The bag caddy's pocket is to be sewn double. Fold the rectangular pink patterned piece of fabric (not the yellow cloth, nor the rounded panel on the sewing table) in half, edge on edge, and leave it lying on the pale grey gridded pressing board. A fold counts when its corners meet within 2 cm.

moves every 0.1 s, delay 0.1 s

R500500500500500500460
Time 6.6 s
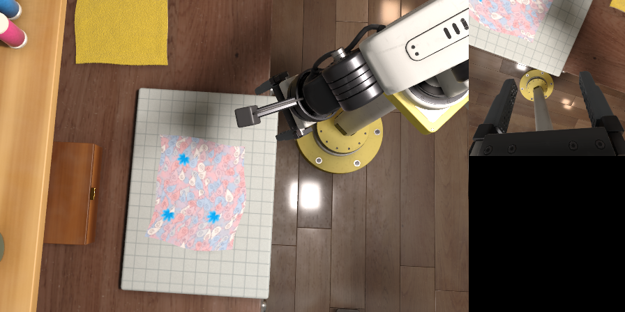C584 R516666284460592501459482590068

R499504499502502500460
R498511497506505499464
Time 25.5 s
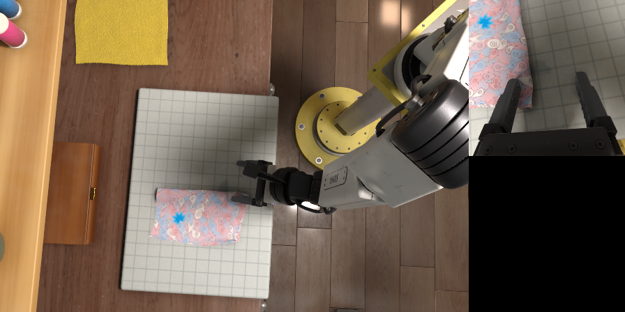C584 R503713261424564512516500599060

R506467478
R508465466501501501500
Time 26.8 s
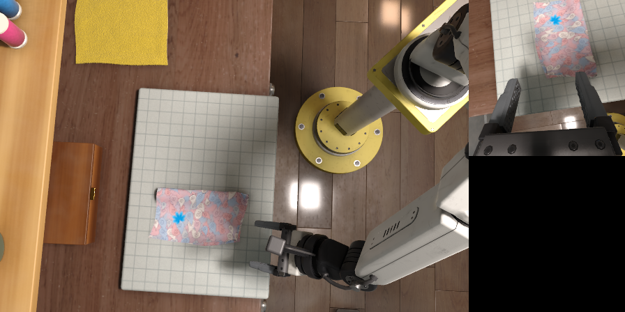C584 R510694232424564512515500599060

R478531488498501501500
R481532489
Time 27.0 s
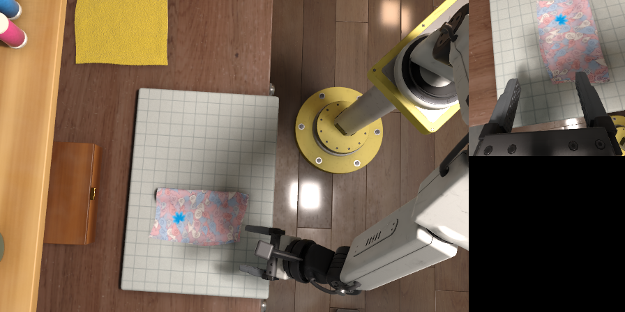C584 R505700229424564512516501599060

R486534492499499500500
R490534494
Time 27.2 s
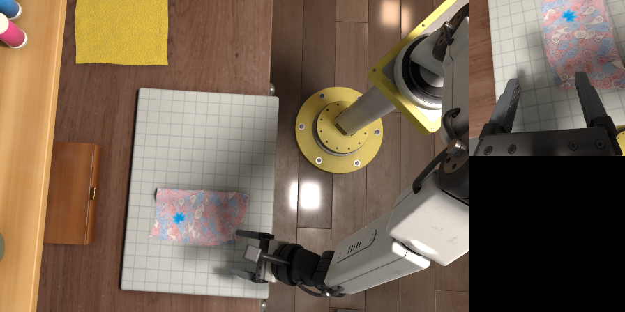C584 R501708227424564512517502599060

R495525496
R498514497
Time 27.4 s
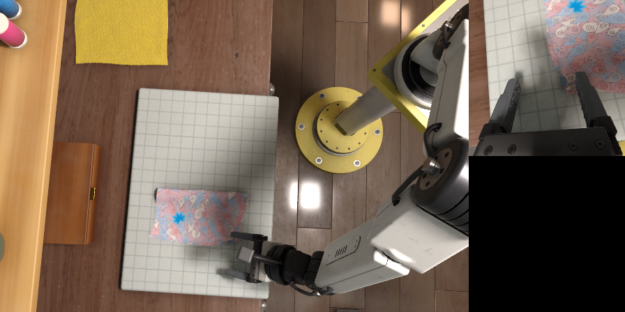C584 R499715226424564511516502599060

R499506496500499501500
R499502494
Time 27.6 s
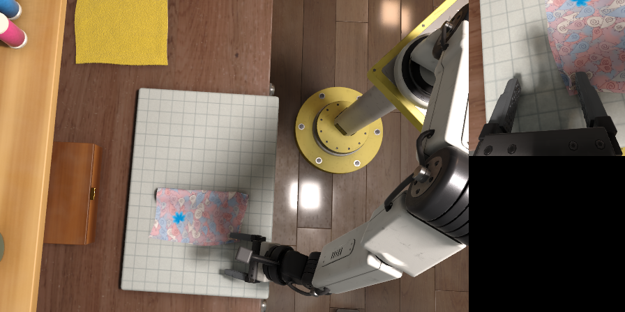C584 R499717225423563510515502599060

R499501493
R500502494
